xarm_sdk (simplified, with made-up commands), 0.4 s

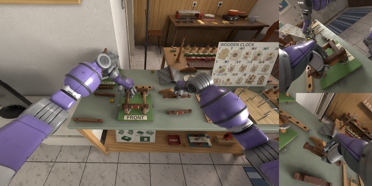R 558 -227 77, 1 0 -100, 100 -4 0, 11, tips 14 34 124, 24 59 126, 7 60 125, -10 42 56. L 535 71 100, -5 -1 -100, 10 100 -1, 24, tips 14 -27 124, 24 -66 125, 6 -66 125, -10 -40 66. Base. Head 0 48. Camera 149 0 552, 67 0 -74, 0 -100 0
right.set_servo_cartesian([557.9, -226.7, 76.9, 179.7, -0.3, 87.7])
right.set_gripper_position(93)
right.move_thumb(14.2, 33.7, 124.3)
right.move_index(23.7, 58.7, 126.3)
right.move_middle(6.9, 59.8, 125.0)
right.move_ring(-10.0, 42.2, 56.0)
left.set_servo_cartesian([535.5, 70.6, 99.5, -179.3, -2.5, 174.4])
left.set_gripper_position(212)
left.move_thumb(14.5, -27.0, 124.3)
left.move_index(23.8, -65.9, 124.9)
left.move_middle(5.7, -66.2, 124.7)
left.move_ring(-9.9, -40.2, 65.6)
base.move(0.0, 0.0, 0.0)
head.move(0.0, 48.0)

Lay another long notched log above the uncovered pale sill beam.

right.set_servo_cartesian([556.5, -216.1, 89.2, 179.8, -0.3, 92.1])
right.set_gripper_position(0)
right.move_thumb(17.4, 55.0, 116.3)
right.move_index(21.4, 46.4, 122.0)
right.move_middle(6.1, 50.7, 120.9)
right.move_ring(-10.0, 42.2, 55.9)
left.set_servo_cartesian([535.9, 71.0, 122.2, -179.3, -2.5, 174.4])
left.move_thumb(14.7, -26.4, 124.4)
left.move_index(23.7, -65.9, 124.9)
left.move_middle(5.7, -66.3, 124.6)
left.move_ring(-9.9, -40.2, 65.7)
